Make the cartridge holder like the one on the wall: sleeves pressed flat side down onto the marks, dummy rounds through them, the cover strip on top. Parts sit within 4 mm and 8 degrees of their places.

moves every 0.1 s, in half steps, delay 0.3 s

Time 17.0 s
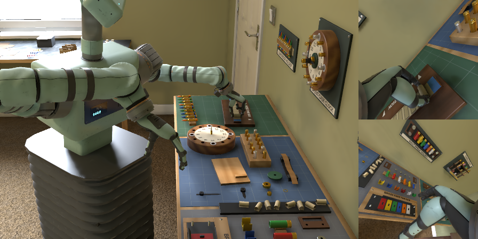C524 R496616453500600499588499453081t513490603i518589604m503590605e409563429 L565676647501600500400501501014t514481605i513446606m505463556e470632663

hold
Lt500499500m500500504
Li500501500
hold
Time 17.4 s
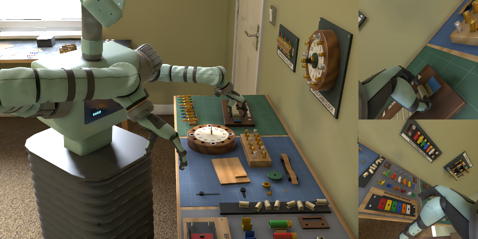C524 R496616453500600499588499453081t513490603i518589604m503590605e409563429 L565676647501600500400501501028t513489605i513433606m505463560e470632663

L496496499
L494496500
hold
L496486499
L501474498
L523472498
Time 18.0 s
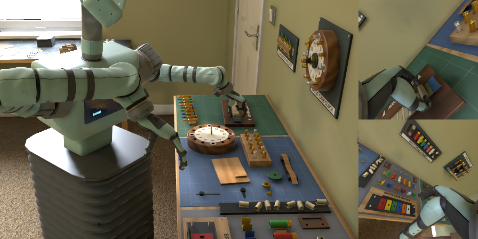C524 R496616453500600499588499453081t513490603i518589604m503590605e409563429 L565676647501600500400501501027t513488604i513433606m505463562e470631664

L544476499
L534490499
L511504499
L498506499
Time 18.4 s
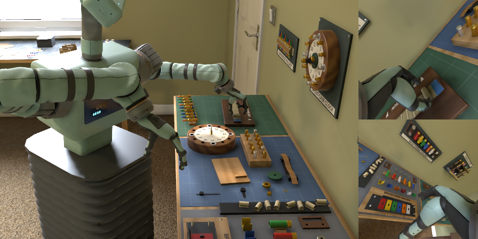C524 R496616453501600499588499453081t513490603i518589604m503590605e409563429 L567672647501600500400501501027t513488604i513433606m505463562e472629665

L496502501
L496502501
L498504499
hold
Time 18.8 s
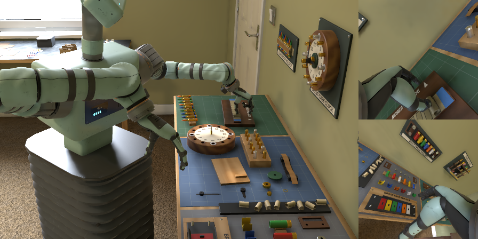C524 R496616453500600499588499453081t513490603i518589604m503590605e409563429 L572672647500600500400501501027t513488604i513433606m505463562e477629664

hold
hold
L498498501
L498488499
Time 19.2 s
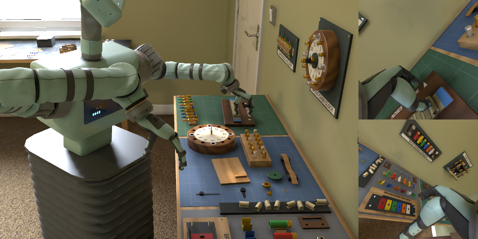C524 R495616453501600500588499453081t513490603i518589604m503590605e409563429 L572673647500600500400500501027t512488604i513433606m505463562e477629664

L498460493498500499500
L496434478496502499500e508472510
L498432439496502499500e521474508
L500444402494502498500
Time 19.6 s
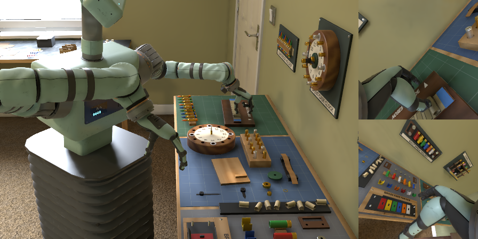C524 R496616453500600499588499453081t513490603i518589604m503590605e409563429 L572671647500600500400500501027t513488604i513433606m505463562e477629665

L499468384494502500500
L498486377494500500500
L499494375492502500500
L499496375492502500500
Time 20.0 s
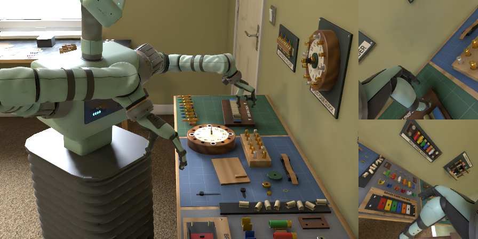C524 R496616453500600499588499453081t513490603i518589604m503590605e409563429 L572658631501600496400501503027t513488604i513433606m505463562e481623666

L496496377492502500500
L492494376492502500500e588494466
L490496375491502502500
L489496375491502502500
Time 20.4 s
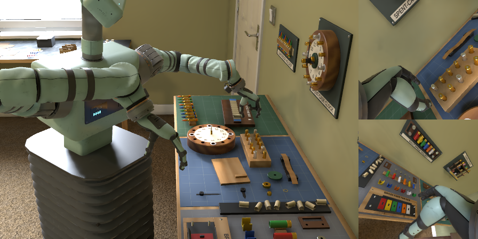C524 R496616453500600499588499453081t513490603i518589604m503590605e409563429 L572658603500600492400501503027t513488604i513433606m505463562e496620664

L484496375492502500500e595496435
L482496377490502499500e584528421
L480496376489502501500e575552406
L476496375491502502500
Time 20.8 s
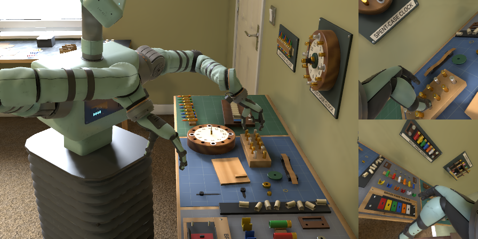C524 R496616453500600499588499453081t513490603i518589604m503590605e409563429 L569658571500599486400501504027t513488604i513433606m505463562e522617650

L472496374492502500500
L470496376492502500500
L467496377492504500500
L467496377492504500500
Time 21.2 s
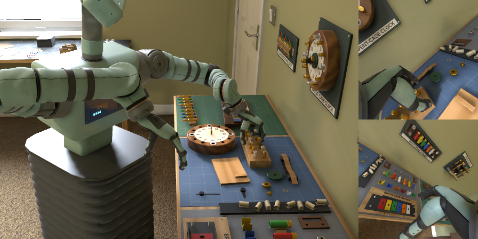C524 R496616453500600499588499453081t513490603i518589604m503590605e409563429 L564658544500598480400501505027t513488604i513433606m505463562e537629627

L467500379491502502500
L466512383491502502500
L471536395492502500500
L476558413492502500500
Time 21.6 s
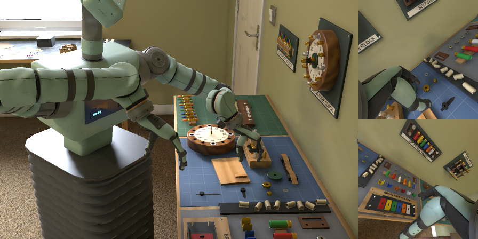C524 R496616453500600499588499453081t513490603i518589604m503590605e409563429 L558658519499597476400501506027t513488604i513433606m505463562e542636607

L485566448
L493560481494500500500
L498534499
L499510504
